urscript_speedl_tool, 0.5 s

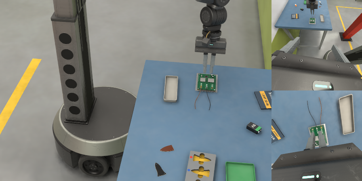R 259 1015 1377, -4 97 -26, -99 0 16, 13. L 305 814 1903, -17 55 -82, -95 12 28, 110. Camera 1102, -1 63 78, 100 1 0

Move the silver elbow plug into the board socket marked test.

speedl(in_tool([0.004, -0.001, 0.090, 0.00, 0.00, 0.00]), a=5) # right
rq_move(226) # right
speedl(in_tool([0.000, 0.000, 0.000, 0.00, 0.00, 0.00]), a=5) # left
rq_move(0) # left
